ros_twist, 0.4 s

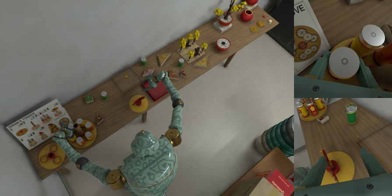R 621 -369 194, 29 79 -54, 94 -35 -1, 70. L 696 320 95, 40 -55 -74, -80 -60 1, 52. Base. Camera -107 194 1942, 32 -27 -91, -59 -81 4

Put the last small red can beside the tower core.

right_twist: {linear: {x: 0.000, y: 0.000, z: 0.000}, angular: {x: 0.00, y: 0.00, z: 0.00}}
right_gripper: {position: 0.070}
left_twist: {linear: {x: 0.001, y: 0.001, z: -0.008}, angular: {x: 0.00, y: 0.00, z: 0.00}}
left_gripper: {position: 0.047}
cmd_vel: {linear: {x: 0.000, y: 0.000}, angular: {z: 0.000}}
